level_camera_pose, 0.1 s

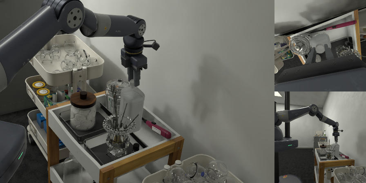R 54 709 1259, 9 99 6, 55 0 -83, 30. Camera 1515, 5 51 86, 100 -10 0
R514677565509599506555500417030

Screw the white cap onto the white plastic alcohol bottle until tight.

R514679565500600500555500417000
